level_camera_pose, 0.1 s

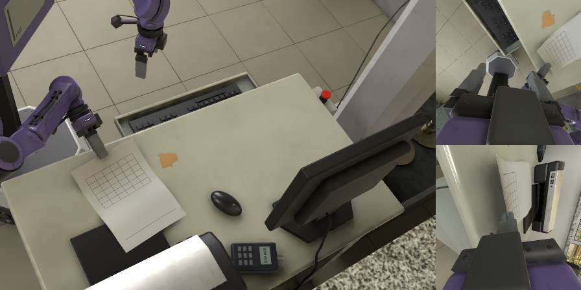R -111 1284 740, 57 50 -66, 33 -87 -37, 1. L -7 1069 933, 0 100 0, -25 0 -97, 94. Camera 1325, 16 84 53, 98 -18 0
R472821435557550434533413463001 L498767483500600500475500403094

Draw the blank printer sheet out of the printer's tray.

R482822450569550447540414469000
